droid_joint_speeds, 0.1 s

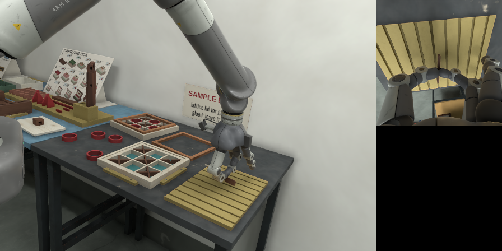R joints 8 42 8 93 -17 48 -33, 679 -16 49, 9 3 -100, 93 37 9, 0, tips 0 -13 157, 30 104 172, 0 9 160, -30 112 168. Torso joints 701. Camera 175 -613 447, 49 81 -31, 87 -48 11

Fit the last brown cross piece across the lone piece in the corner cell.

[-0.58, -0.16, -0.25, 0.27, 0.10, -0.09, 1.09, 1.00, 0.000, 0.000, 0.000, 0.000, 0.000, 0.000, 0.000, 0.000, 0.000, 0.000, 0.000, 0.000, 0.000]
